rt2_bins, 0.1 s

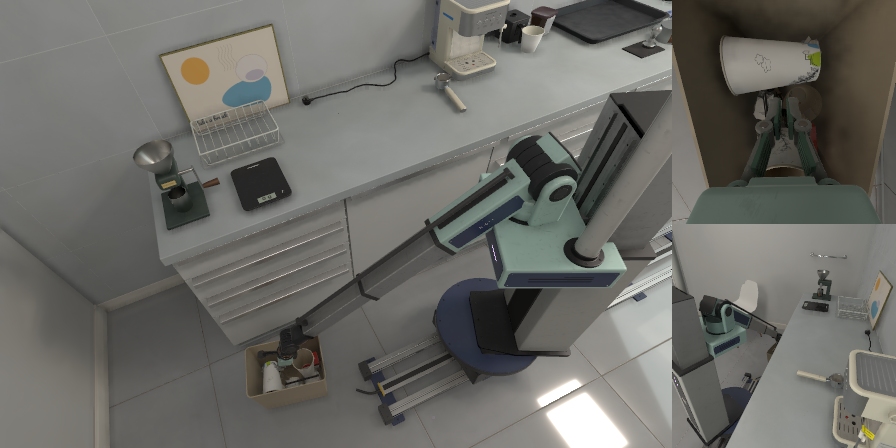R 870 216 260, 33 8 -94, 25 -97 0, 6. Base. Camera 460 754 1815, 11 -64 -76, -99 -6 -10

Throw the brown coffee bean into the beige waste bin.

0 128 128 128 128 128 128 179 128 128 128
